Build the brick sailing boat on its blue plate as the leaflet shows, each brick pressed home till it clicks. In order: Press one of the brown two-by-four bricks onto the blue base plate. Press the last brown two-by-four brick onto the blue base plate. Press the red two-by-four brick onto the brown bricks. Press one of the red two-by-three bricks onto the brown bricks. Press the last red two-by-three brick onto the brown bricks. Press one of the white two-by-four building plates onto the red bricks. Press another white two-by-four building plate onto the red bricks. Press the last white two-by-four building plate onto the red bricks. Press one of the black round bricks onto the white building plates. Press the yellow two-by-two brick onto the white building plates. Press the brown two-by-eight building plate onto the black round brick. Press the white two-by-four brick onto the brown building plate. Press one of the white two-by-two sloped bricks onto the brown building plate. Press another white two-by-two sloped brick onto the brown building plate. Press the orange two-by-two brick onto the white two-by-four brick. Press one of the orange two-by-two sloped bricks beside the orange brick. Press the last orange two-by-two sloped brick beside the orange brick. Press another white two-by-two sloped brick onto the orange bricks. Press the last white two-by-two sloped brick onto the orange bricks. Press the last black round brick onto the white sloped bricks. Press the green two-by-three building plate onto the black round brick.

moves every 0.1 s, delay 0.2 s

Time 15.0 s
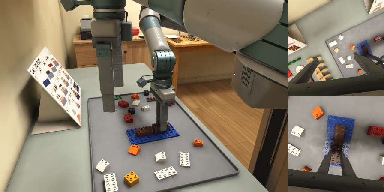C524 R517615426500600500470500596030e511513504 L482552364500600500505500600128e542508309

R498503499
R497506498
R497506499
R498502502
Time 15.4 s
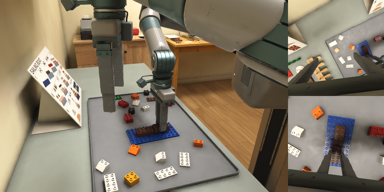C524 R516616426500600500470500596030e511514504 L482552364500600500505500600128e542508309

R499501504
R499501505
hold
R501503502
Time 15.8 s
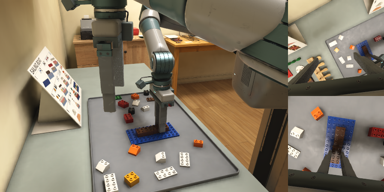C524 R515617426500600500470500596030e510515504 L482552364500600500504500600128e542508309

R501507501
R501513501
R501514501
R501513501
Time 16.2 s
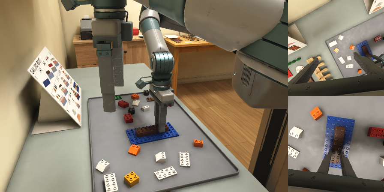C524 R515617426500600500470500596030e510515504 L482552364500600500505500600128e542508309

hold
hold
R501505501
R501501501500500500513
R501499501
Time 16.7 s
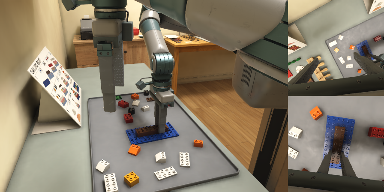C524 R515618426500600500470500596030e510516503 L482552364500600500505500600128e542508309

hold
hold
R502495502
R502483505500501500500
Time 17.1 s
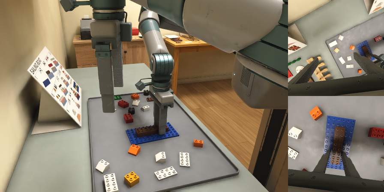C524 R515618426500600500470500596043e510516503 L482552364500600500504500600128e542508309

R503470510500503500500
R506464526500508500500
R509468543500513500500e510472543
R512477558500518500500
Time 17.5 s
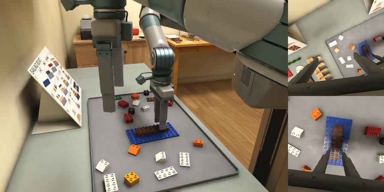C524 R516612428500600500472500596043e511512505 L482552364500600500505500600128e542508309

R513486563500520500500
R514494565500521499500
R513499565500520499500
R513503566500521499500e520496561
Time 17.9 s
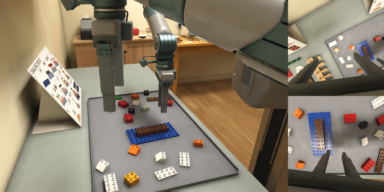C524 R520604447499600500493500600043e515503522 L482552364500600500505500600128e542508309

R514506566501521500500e522499559
R514509564501520500500e523503558
R513511561501519500500e523510556
R511512551501516499500e520512547
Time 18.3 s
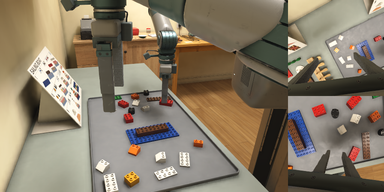C524 R524605469500600499518501598043e522501544 L482552364500600500504500600128e542508309

R508512538501512500500e515511534
R505509522e508507517
R503504509500503500500
hold
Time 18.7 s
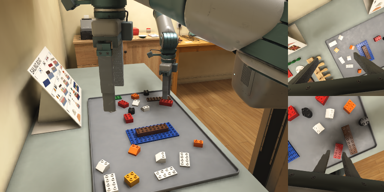C524 R528610487500600500536500593043e531505563 L482552364500600500505500600128e542508309

hold
hold
hold
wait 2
R500500500
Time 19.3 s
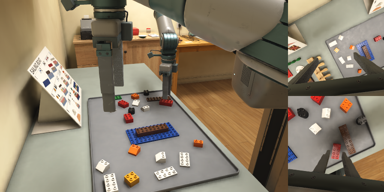C524 R528610487500600500537500593043e531505563 L482552364500600500505500600128e542508309

hold
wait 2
R502512501
R502524501500499500500
R502529501
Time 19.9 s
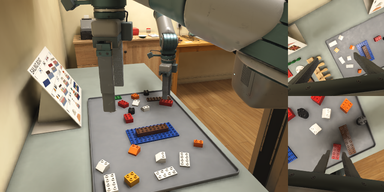C524 R528610487500600500537500593043e531505563 L482552364500600500505500600128e542508309

R501524501
R501514501
Re497503496
hold
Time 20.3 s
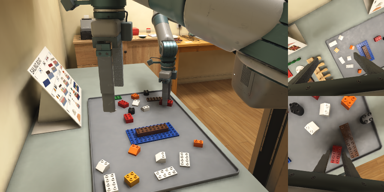C524 R528620487500600500536500593043e528513562 L482552364500600500505500600128e542508309

R501499500500500500460
R501499500500500500460
R501500500500500500469
hold
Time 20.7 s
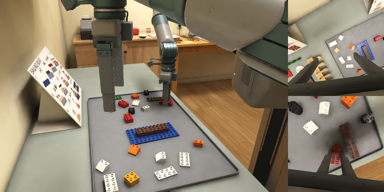C524 R528620487500600500536500593031e527512562 L482552364500600500504500600128e542508309

R500498499
R498490490500497500500
R494481478500493500500
R489477461500488500500
R485480448500484500500e481486451
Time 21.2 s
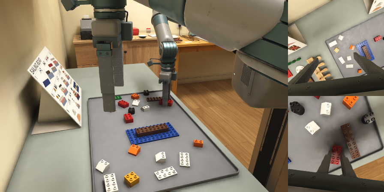C524 R528619485500600500534500594031e527512561 L482552364500600500504500600128e542508309

R483484440500482500500e478491443
R482488438500481501500e479495441
R481490437499481501500e481500443
R482492438499481501500
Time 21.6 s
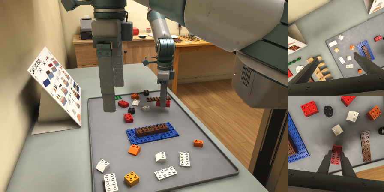C524 R522612468501600501516499599031e521507546 L482552364500600500504500600128e542508309

R482493437499481500500
R482494437499481500500
R481496438499481500500
R482499441499482501500
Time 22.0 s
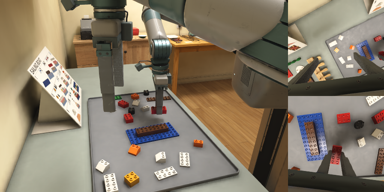C524 R514609443501600501490499600031e513508520 L482552364500600500505500600128e542508309

R486504453499485501500
R491509468499490501500
R496508484499495501500
hold
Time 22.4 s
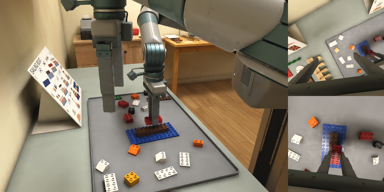C524 R508611426501600501472499596031e511513505 L482552364500600500504500600128e542508309

hold
R501499501
hold
hold
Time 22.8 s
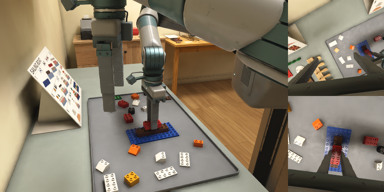C524 R508612424500600500471500596031e510514503 L482552364500600500505500600128e542508309

R501503502
R502506503500499500500
R500505501
R499501499
R501500499
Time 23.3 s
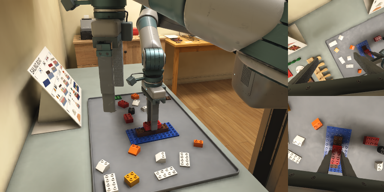C524 R508613424500600500470500595031e510515503 L482552364500600500504500600128e542508309

R503500501
R502499502
R499499503
R499500502
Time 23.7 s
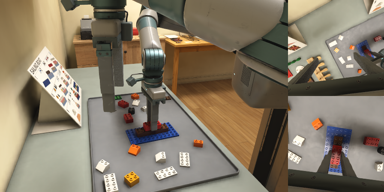C524 R508613424500600500470500595031e510515503 L482552364500600500505500600128e542508309

R500502501e500501497
R502507500
R502513500
R502514500
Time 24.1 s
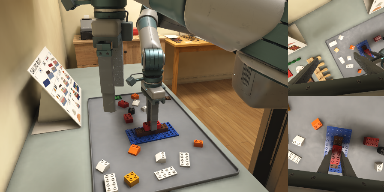C524 R507613424500600500470500595031e510515503 L482552364500600500505500600128e542508309

hold
hold
R502505500
R502500500
R502499500
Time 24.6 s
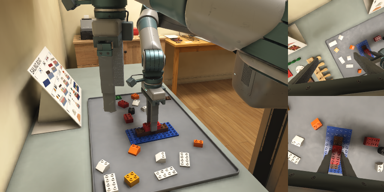C524 R507614424500600500470500595031e510515503 L482552364500600500505500600128e542508309

R502499500500500500512
hold
hold
hold
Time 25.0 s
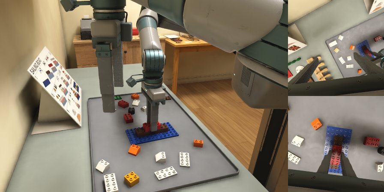C524 R507614424500600500470500595033e510515503 L482552364500600500504500600128e542508309

R501497501
R500484503500501500500
R497470507500504500500
R491461519500510500500
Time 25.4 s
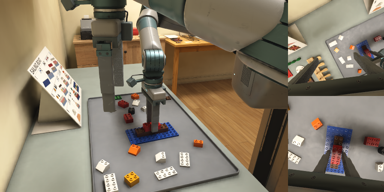C524 R508614424500600500470500595043e510515503 L482552364500600500504500600128e542508309

R483462533500517500500
R476472546499523500500
R471483553500527500500
R470494556500529499500
